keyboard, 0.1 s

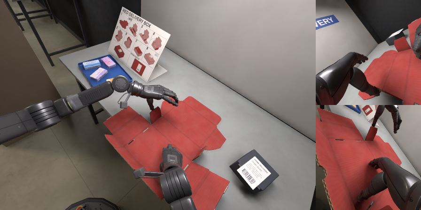R 97 621 188, 1 100 2, 14 -3 99, 96, tips 15 -13 123, 21 106 124, 4 108 124, -13 107 122, -28 104 102. L 91 535 422, 56 83 -2, -83 56 4, 96, tips 16 12 123, 21 -106 124, 4 -106 125, -13 -107 122, -28 -104 102. Base. Camera 635, 9 78 62, 99 -11 0

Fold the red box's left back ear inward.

R> x6 thumb 0 0 1 L> d10 f3 s7 q2 j2 thumb 0 -1 0
